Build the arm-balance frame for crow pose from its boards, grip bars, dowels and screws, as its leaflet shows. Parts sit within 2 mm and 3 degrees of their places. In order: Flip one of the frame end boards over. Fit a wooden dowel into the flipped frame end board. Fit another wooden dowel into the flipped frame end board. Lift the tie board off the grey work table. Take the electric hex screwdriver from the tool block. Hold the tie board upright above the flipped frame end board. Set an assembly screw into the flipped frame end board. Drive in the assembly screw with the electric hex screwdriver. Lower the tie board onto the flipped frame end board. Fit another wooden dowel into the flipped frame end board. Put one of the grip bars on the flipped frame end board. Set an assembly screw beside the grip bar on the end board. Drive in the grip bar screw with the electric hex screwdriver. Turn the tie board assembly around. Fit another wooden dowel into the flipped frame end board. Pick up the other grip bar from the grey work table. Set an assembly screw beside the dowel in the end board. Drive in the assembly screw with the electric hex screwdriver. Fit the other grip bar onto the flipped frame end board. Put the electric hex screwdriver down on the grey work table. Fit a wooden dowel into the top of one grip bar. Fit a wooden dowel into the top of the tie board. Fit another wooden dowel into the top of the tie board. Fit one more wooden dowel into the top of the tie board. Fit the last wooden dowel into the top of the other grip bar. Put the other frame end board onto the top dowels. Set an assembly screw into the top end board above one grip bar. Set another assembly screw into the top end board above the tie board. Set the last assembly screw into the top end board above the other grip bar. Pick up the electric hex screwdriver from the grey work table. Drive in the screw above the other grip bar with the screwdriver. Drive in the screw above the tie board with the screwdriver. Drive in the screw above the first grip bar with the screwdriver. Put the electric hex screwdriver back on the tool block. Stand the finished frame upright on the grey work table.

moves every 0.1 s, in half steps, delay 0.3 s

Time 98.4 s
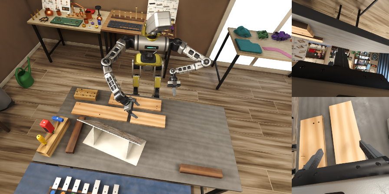C551 R503775429566575492489499401110e440717498 L584776476507550414600500508000e646720527

hold
R498500500
hold
hold
hold
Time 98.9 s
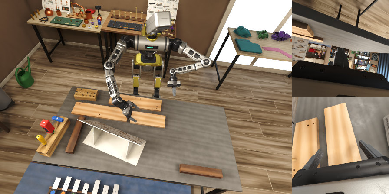C551 R503779425570571490486500401110e444722498 L584776476507550414600500508000e646720527

R512506495504500500500
R523510492508500499500
R529514491510500499500
R525516492508500499500
R516522495506500499500
R506526497
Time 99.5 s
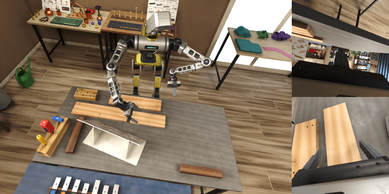C551 R506781424570571493486504401110e449723496 L584776476507550414600500508000e646720527

R500516502
R500506504
R500500504
R501502506
R498502504496500500500
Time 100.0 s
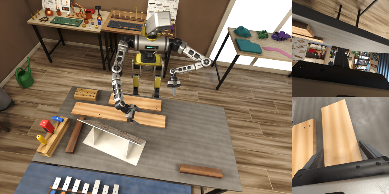C551 R509786424571570496486508401110e459727494 L584776476507550414600500508000e646720527

R498504504492500501500e470492505
R500506504490500501500e470494505
R500510502490500503500
R500516502
R500522502
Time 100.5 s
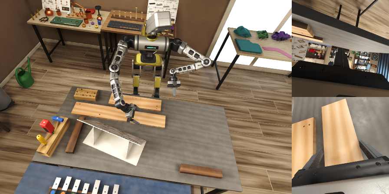C551 R509786425570571493486503401110e454726495 L584776476507550414600500508000e646720527

R502524500
R502522500
R502520500
R502514502
R502502502
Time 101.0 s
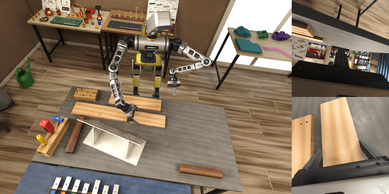C551 R508789425570571490486500401110e452727496 L584776476507550414600500508000e646720527

R502496502
hold
hold
R502494500
hold
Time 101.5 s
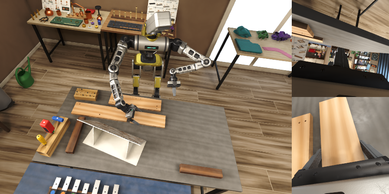C551 R508790425570571490486500401110e452727496 L584776476507550414600500508000e646720527

hold
hold
hold
R500500500500500498490 L500500500500500500540
R500500500500500500460 L500500500500500500540
R500500500500500500490 L500500500500500500540
